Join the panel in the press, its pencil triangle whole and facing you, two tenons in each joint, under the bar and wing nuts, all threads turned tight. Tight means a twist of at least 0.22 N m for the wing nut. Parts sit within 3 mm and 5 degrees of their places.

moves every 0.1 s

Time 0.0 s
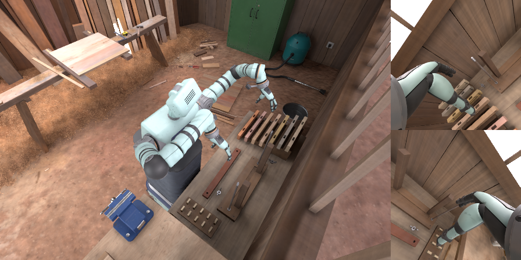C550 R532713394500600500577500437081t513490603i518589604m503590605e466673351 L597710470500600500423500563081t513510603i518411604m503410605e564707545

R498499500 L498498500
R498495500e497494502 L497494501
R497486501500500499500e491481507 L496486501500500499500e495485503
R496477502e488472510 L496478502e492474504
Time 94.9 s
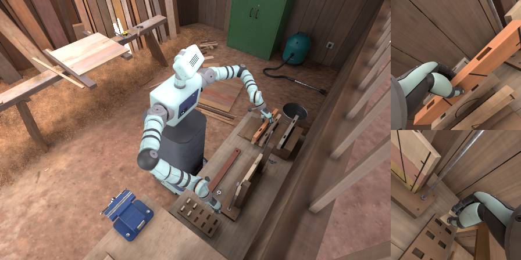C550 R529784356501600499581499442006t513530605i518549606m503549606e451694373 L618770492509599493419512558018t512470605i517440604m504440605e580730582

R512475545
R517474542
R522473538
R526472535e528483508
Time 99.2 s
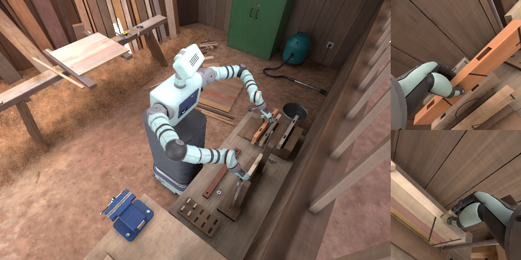C550 R566769384509600497581491442006t513531605i518549606m503549606e480690381 L618770492509599493419512558018t512470605i517440604m504440605e580730582

R499508500
R498507501
R498503501
R499500500
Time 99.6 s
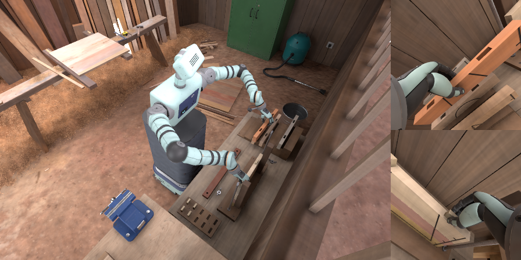C550 R567772384509600497581491442006t513531605i518549606m503549606e481692381 L618770492509599493419512558018t512470605i517440604m504440605e580730582

hold
hold
Rt499500500i499500500m500499500
Ri500500499m500499500
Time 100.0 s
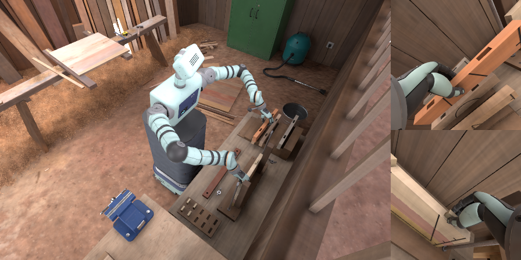C550 R567772384509600497581491442007t513530605i518549606m503550606e481692381 L618770492509599493419512558018t512470605i517440604m504440605e580730582

Rt500499500i500501500m500501500
Rm500501500 L498497498
Rt500499500i500502501m500502500 L491495489
R498497500t500498500i500503500m500503500 L484492478
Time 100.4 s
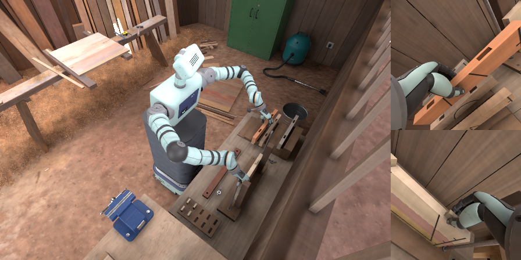C550 R567772384509600497581491442010t513529605i518551607m503551606e481692381 L615769489509599493419512558018t512470605i517440604m504440605e580731580

R497487501t500494500i500506500m500506500 L478489468501500500500
R494477502t500493500i500506499e495483502 L473488461501500501500
R486480505500500501500 L470487457
R477489509 L470487457500499501500
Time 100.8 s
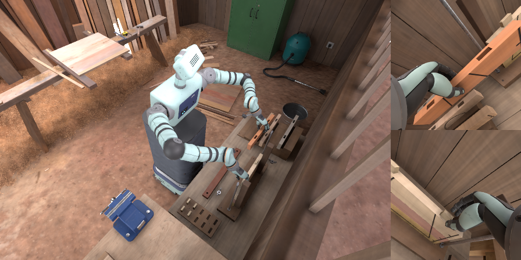C550 R563765386508600497581492442022t512522605i518557606m503556606e478687381 L604765471508599494419510558018t512470605i517440604m504440605e586736564

R467499511501501501500t500499500 L470486457
R460507509501501502500i499500500 L469487457501500501500
R458515499501500502500 L469487457
R458521490501500502500 L470487457
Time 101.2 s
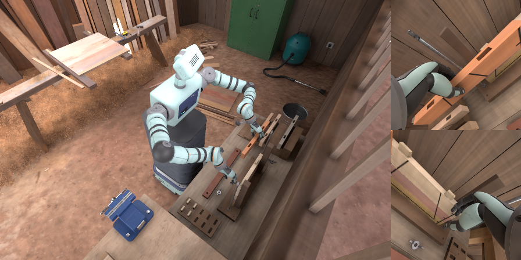C550 R546770387506600498581494441023t512522605i517557606m503557606e467687377 L591761452507600495418508557018t512470605i517440604m504440605e589737541

R458524484 L471489456500499501500
R459525481500500502500e470512492 L472490456
R460526481e472511494 L474492456500499501500
R460525482501500502500 L475494456
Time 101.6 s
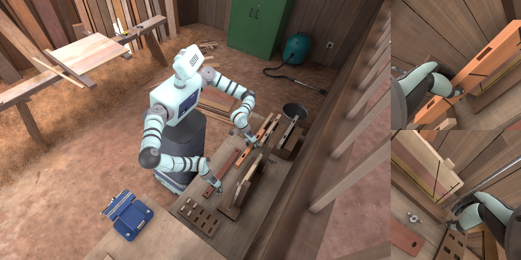C550 R528782379504600499581496441023t512522605i517557606m503557606e453693374 L579758432506600497417506556018t512470605i517440604m504440605e585734517

R460525482 L475495456500500501500
R460525481500500502500 L476495456
R461524481 L482495460500500500500
R463524483500500501500 L490496465
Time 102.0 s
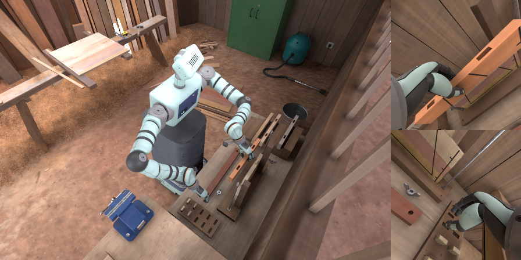C550 R510794370502600499581498441023t512522605i517557606m503557606e439698373 L570757413505600498417505556018t512470605i517440604m504440605e575730498

R471523487501500501500 L504498470499500501500
R479522491 L517499476
R488521495500500501500e504511498 L519501484499500500500
R494521499 L515504490
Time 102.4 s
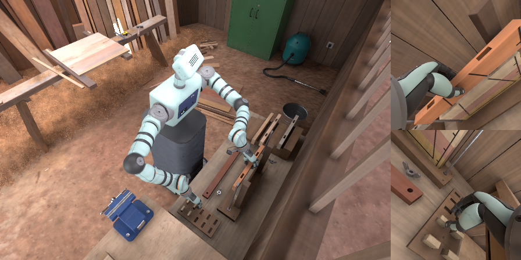C550 R502804366501600501581500441023t512522605i517557606m503557606e435703373 L575758402504600498417504556018t512470605i517440604m504440605e569727490

R497520501 L509506496
R499517501 L503505501
R500509501 L500503503
R500502502 L500502502
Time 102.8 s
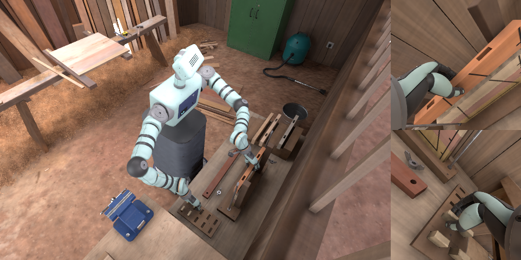C550 R502811366500600501581500441023t512522605i517557606m503557606e437708372 L577761402504600498417505556018t512470605i517440604m504440605e569728489

R500499501
hold
hold
hold
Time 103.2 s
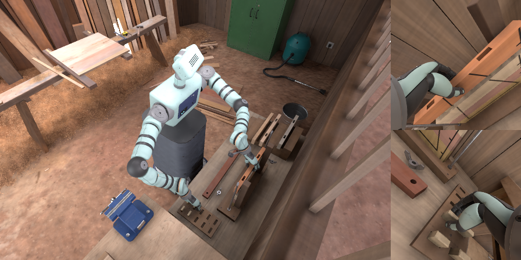C550 R502811366501600500581500441023t512522605i517557606m503557606e437709372 L577761402504600498417505556018t512470605i517440604m504440605e569728489

hold
R500497502 L500497503
R501497502
L500497503
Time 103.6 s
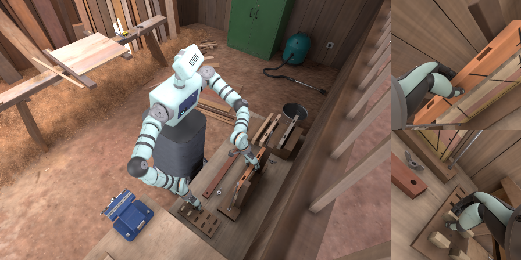C550 R502811366501600500581500441023t512522605i517557606m503557606e438709372 L577761402504600498417505556018t512470605i517440604m504440605e569728490

hold
hold
hold
Rt501509500i500492500m500492500
hold
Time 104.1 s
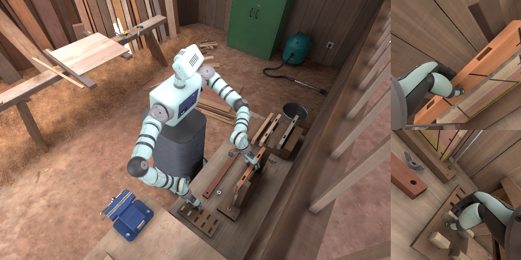C550 R502811366501600500581500441017t513525605i517554606m503554606e438709372 L577761402504600498417505556018t512470605i517440604m504440605e569728490

Rm500493499
hold
Rt500503499
Rt500504498i501498499
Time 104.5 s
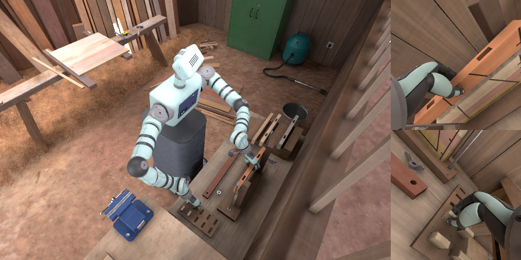C550 R502811366501600500581500441008t513529605i517550606m503549605e438709372 L577761402504600498417505556018t512470605i517440604m504440605e569728490

Rt500505498i501497499
Rt500506498i501496499m500498499
Rt499507498i500496499
Ri500495498m501497498
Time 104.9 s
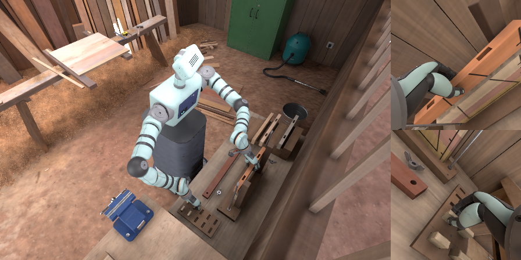C550 R502811366501600500581500441007t513530604i519549606m503550605e438709372 L577761402504600498417505556018t512470605i517440604m504440605e569728490

Rt499508498i499495498
Ri498495498m501496498
L500498502
L501498502500499500500
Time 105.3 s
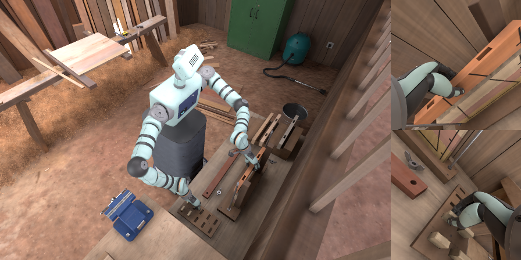C550 R502811366501600500581500441006t512530605i517549605m504549605e438709372 L577761402504600498417505555018t512470605i517440604m504440605e569728490

L502499502
L501499501501499501500
L501499501
hold
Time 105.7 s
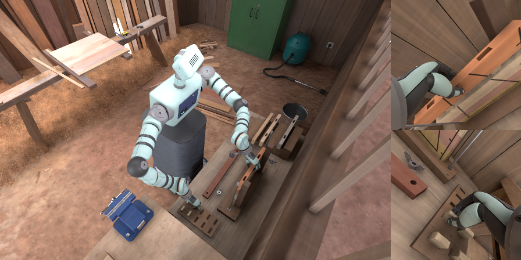C550 R502811366501600500581500441006t512530605i517549605m504549605e438709372 L578761402503600499416503554018t512470605i517440604m504440605e569728489

L500499502
R500498502
L500499502
L499501502
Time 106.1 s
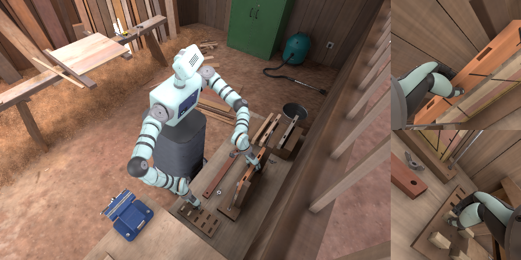C550 R502811366501600500581500441006t512530605i517549605m504549605e438709372 L578762402503600499416503554018t512470605i517440604m504440605e569728489

L499503502
L499505502
L500506502
L500507502
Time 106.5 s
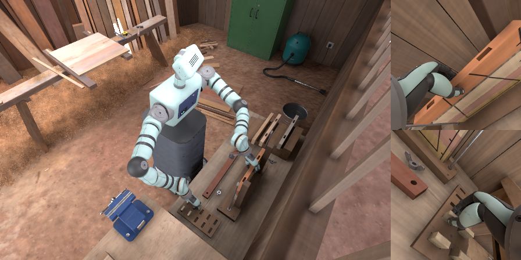C550 R502811366501600500581500441006t512530605i517549605m504549605e438709372 L578765402503600499416503554018t512470605i517440604m504440605e568730490

L499506502
L499503501
hold
hold
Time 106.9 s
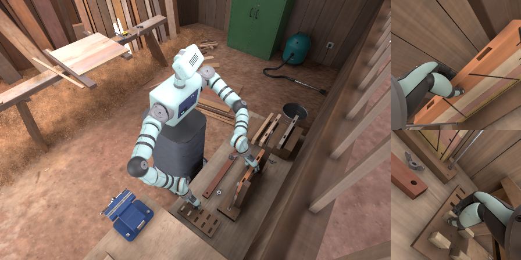C550 R502811366501600500581500441006t512530605i517549605m504549605e438709372 L578767402503600499416504554018t512470605i517440604m504440605e568731490

hold
hold
R500493501 Lt499495498i501499501m499499500
R500486501 L500499502t500498499
R499477501 Lt501500500i500500499m501500500
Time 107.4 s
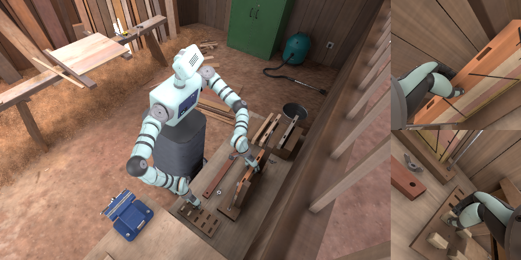C550 R502808366501600500581500441006t512530605i517549605m504549605e437707372 L578767402503600499416504554019t512470605i518439605m504438605e568731490

R501469502 Lt500501500i499500499m501500500
R506466506e497478503 L501497501t500502500i499499499m501499500e499500500
R513466511 L501495501t500502500i500498500m500498500e500496498
R523469517 L500483503t500504500i500496501m500496500
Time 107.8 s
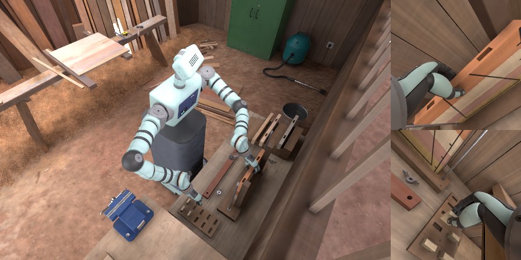C550 R505795368501600500581499441006t512530605i517549605m504549605e434698374 L578767402503600499416504554023t512473605i517438604m505437605e568730490

R532473522 L500471505499500499500t501515499i500490501m499491500
R536474525 L501471514t501515499i500492501m499493500
R537474526 L501478525t501511499i501495500m499497500
R538474527e537488502 L501489537500501500500i501500500m500502500
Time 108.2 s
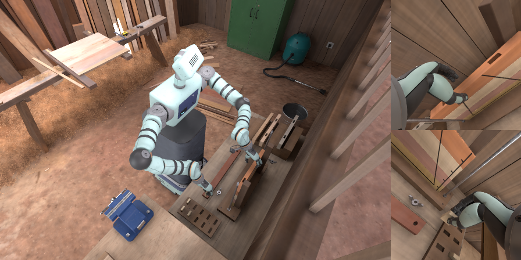C550 R520784378500600500581500441006t512530605i517549605m504549605e445694373 L579756407505600498416505554044t513486604i517430605m504430605e573728494

R538474527e540487505 L502499548500501499500t500501500i501502500m500504500
R537474527e538486507 L505504554i500504500
R537475527 L508506555500500500500i500504500
R537474526 L514505553500500500500
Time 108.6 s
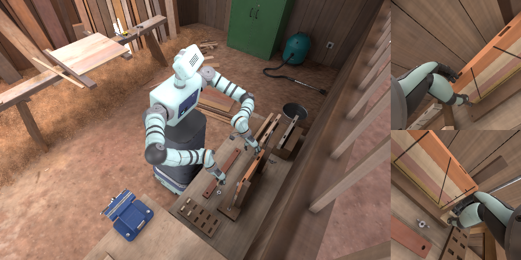C550 R537773389500600500581500441006t512530605i517549605m504549605e462687376 L581757429506600496417507555042t513487604i518433605m504434605e583734512

R537473526 L519505551500501500500
R537474526 L524506550
R537474526499499500500e536485520 L528506548500500500500
R537474526e534485522 L534506543500500499500
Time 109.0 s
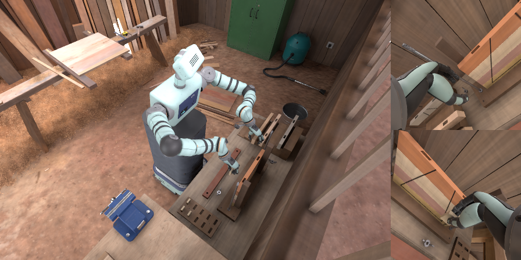C550 R554762400500600500581500442006t512530605i517549605m504549605e477681383 L592760450506600495418508556041t513487604i518434605m504434605e589736536

R537474526 L539506537
R536474526 L543505531500500499500
R537475525 L546505527
R538479522 L547505526500501499500
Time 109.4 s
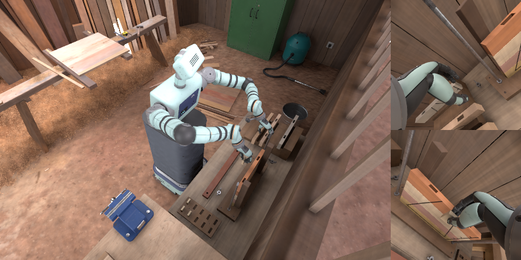C550 R571751412499600499581500442006t512530605i517549605m504549605e491676394 L611763464507600495418509556041t513487604i518434605m504434605e588736553

R539483519 L547505525
R538490514 L547504525499500499500
R533498508 L546504525
R523504504 L546504525499500498500
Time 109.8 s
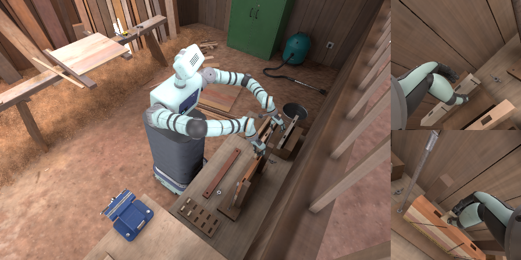C550 R588747418499600500581500442006t512530605i517549605m504549605e503679404 L633766476508600494418510557041t513487604i518434605m504434605e587735562

R512506501 L546504524499501498500
R504504500 L543505523
L538507522
R499499499 L530509519500500499500
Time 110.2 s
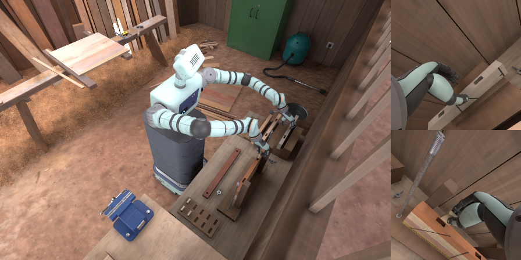C550 R592750419500600499581500442006t512530605i517549605m504549605e506682406 L653769486509599493419511558041t513487604i518434605m504434605e587734563

L521511516
L515513513500500499500
L511514511
L505508506
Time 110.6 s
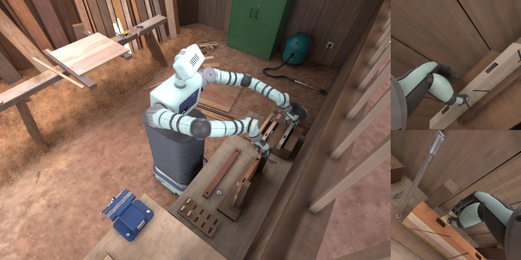C550 R592750419500600499581500442006t512530605i517549605m504549605e506682406 L661776492509599493419512558041t513487604i518434605m504434605e587736562

L500501502
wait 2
L499498500
hold
R498499499
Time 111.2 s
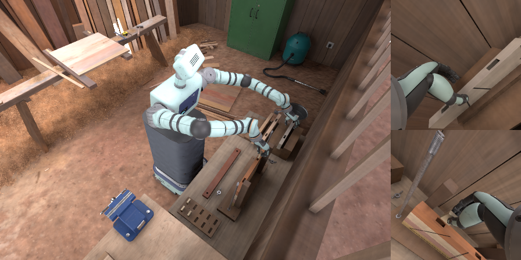C550 R592750419500600499581500442006t512530605i517549605m504549605e506682406 L662776493509599493419512558041t513487604i518434605m504434605e587736562

R497499499
hold
hold
hold
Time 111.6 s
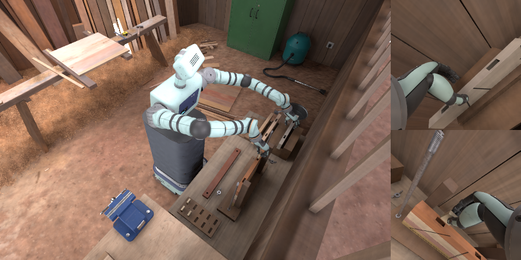C550 R592750418500600499581500442006t512530605i517549605m504549605e506682405 L662776493509599493419512558041t513487604i518434605m504434605e587736562

R497504500501501500500 L497505499
R496509500502502499500 L497512498
R497507500 L497515498
R498502500 L497514499
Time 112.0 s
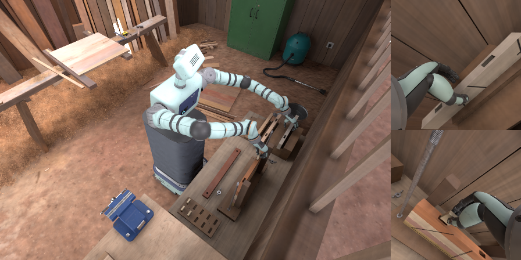C550 R591753418501600501580500440006t512530605i517549605m504549605e506684405 L661782492509599493419512558041t513487604i518434605m504434605e586739561

L498513500
L499511500500500499500
L498506500
hold
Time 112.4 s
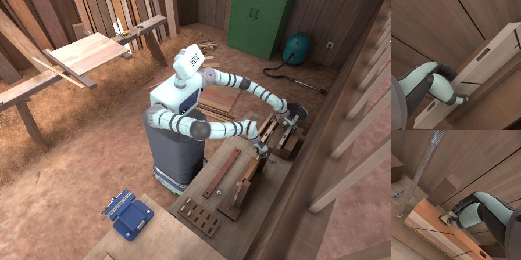C550 R591753419501600501580500441006t512530605i517549605m504549605e506684405 L661787492510599493419512558041t513487604i518434605m504434605e585741560

hold
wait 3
L498497499
L498497498
hold
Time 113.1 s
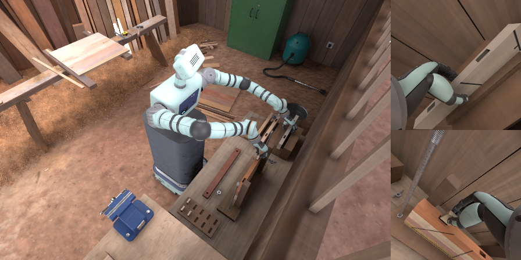C550 R591753419501600501580500441006t512530605i517549605m504549605e506684405 L661787492510599493419512558041t513487604i518434605m504434605e585741560

hold
L498498500
Lt501496500i500505500m500505500
Lt502483500
Lt501484501
Lt501484500
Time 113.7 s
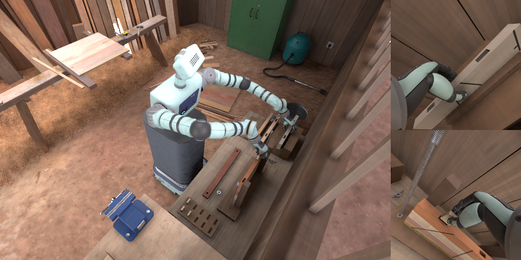C550 R591753419501600501580500441006t512530605i517549605m504549605e506684405 L661787492510599493419512558026t514476605i518438605m504438605e585741560

Lt501489499
Lt501490498
Lt501485496
Lt501481493i500502500m499502500
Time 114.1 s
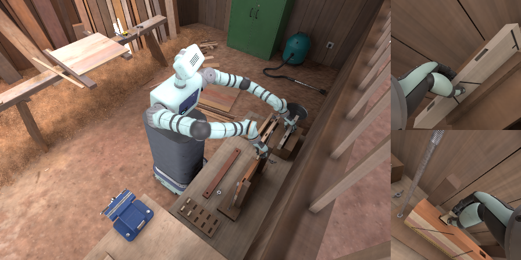C550 R591753419501600501580500441006t512530605i517549605m504549605e506684405 L661787492510599493419512558019t514469605i518437605m504437605e585741560

Lt501480493i499504501m499503500
Lt500482493i499507500m499506499
Li499511499m500510498
Lt499487494
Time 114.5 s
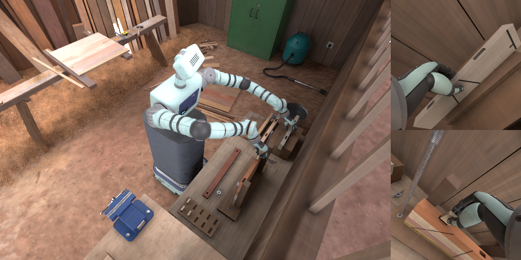C550 R591753419501600501580500441006t512530605i517549605m504549605e506684405 L661787492510599493420512558017t513464604i517435606m502435606e585741560

hold
hold
R499500500
R500501501499500499500
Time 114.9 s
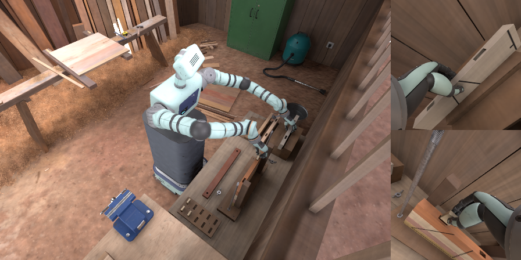C550 R591753419501600501580500441006t512530605i517549605m504549605e506684405 L661787492510599493419512558017t513466604i517436606m502437606e585741560

R500502500
R499502500
R498503500
R498504500e504503503
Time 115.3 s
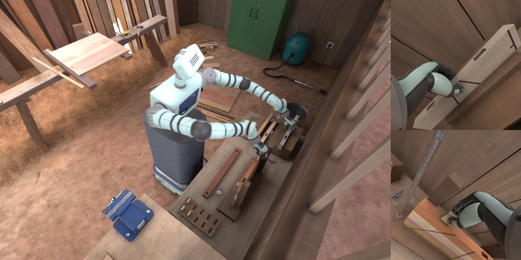C550 R592755419501600500580499441006t512530605i517549605m504549605e507685405 L661787492510599493419512558017t513466604i517437606m502437606e585741560

R498506500
R499508500
R499508500
R498507500
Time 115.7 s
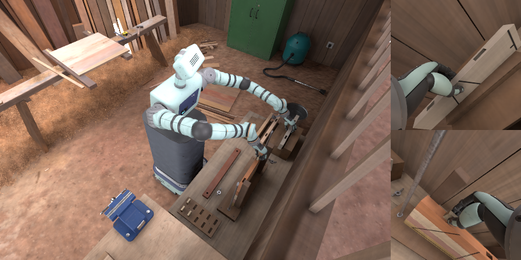C550 R592759419501600500580499441006t512530605i517549605m504549605e508686406 L661787492510599493419512558017t513466604i517437606m502437606e585741560

R498504500
hold
hold
Rt500501500i501500500m499500500 L498493500
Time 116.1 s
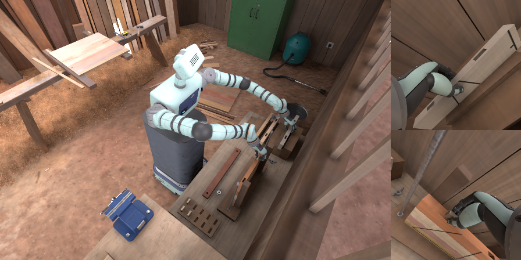C550 R592760419502600500580499441006t512530605i517549605m504549605e508687406 L661787492510599493419512558017t513466604i517437606m502437606e585741560

Rt500501500i501500500m499500500 L498486500
Rt500499500i500501500m500501500 L498476499
Rt500499500i499502500m501502500 L495469500
Rt500498500i499502500m501502500 L485471500
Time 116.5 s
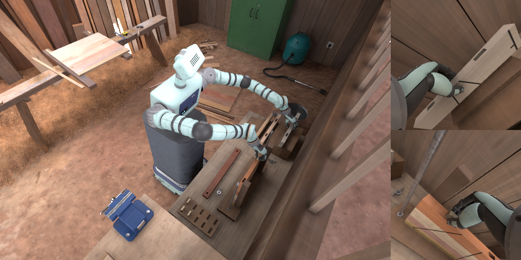C550 R592760419501600500580499441009t511528605i517550605m504550605e508687405 L660778492510599493419512558017t513467604i517437606m502437606e586738562

R497496499t500497500i499503500m501503500 L474477499e499489515
R496486499t501493499i500506500m500506500 L463479499
R494477497t501494499i501505500m499505500 L454480500
R486480493 L449480500
